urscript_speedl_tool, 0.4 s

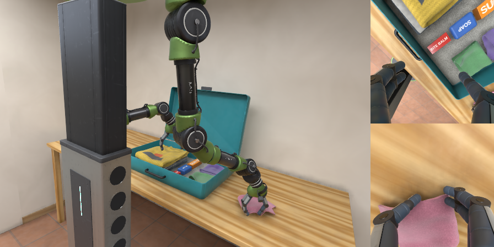R 364 616 881, -2 100 1, -100 -2 3, 42, tips 0 -30 146, 12 29 147, -12 30 147. L -51 412 1151, 0 100 0, 98 0 22, 99, tips 0 59 146, 12 -57 146, -12 -57 146. Base. Camera 636, 1 23 97, 100 -6 0

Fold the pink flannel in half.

speedl(in_tool([0.002, 0.010, 0.000, 0.00, 0.01, 0.07]), a=5) # right
rq_move(254) # right
set_thumb([0.000, 0.061, -0.022]) # right
set_index([0.000, -0.050, -0.013]) # right
set_middle([0.000, -0.051, -0.015]) # right
speedl(in_tool([0.000, 0.001, 0.000, 0.00, 0.00, 0.00]), a=5) # left
rq_move(53) # left
set_thumb([0.000, 0.000, 0.000]) # left
set_index([0.000, 0.000, 0.000]) # left
set_middle([0.000, 0.000, 0.000]) # left
set_base([0.000, 0.000, 0.000])
